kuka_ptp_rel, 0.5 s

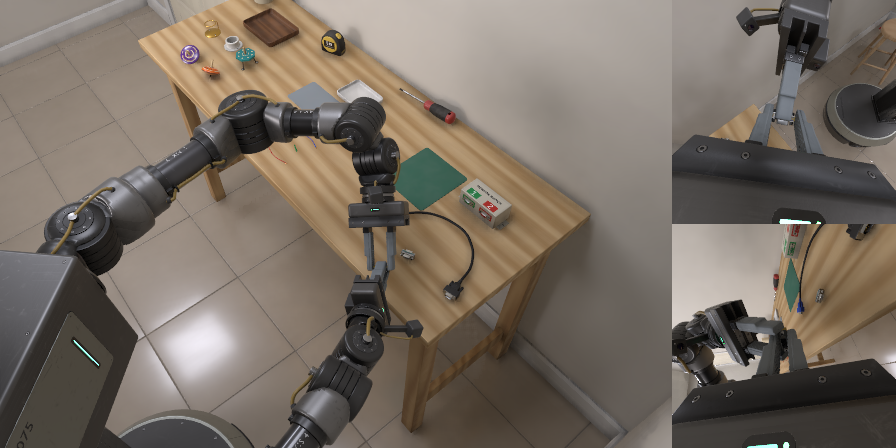R joints 75 -18 -86 52 -17 8 -35, 563 362 133, 12 96 -27, 22 -29 -93, 12. L joints 84 62 -75 77 -74 42 -166, 560 373 141, 11 -78 -61, -97 5 -25, 30. Torso joints 635. Camera 606 -215 1049, -13 59 -79, 99 13 -6

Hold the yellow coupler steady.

R: GRIP(0.0)
L: GRIP(47.7)
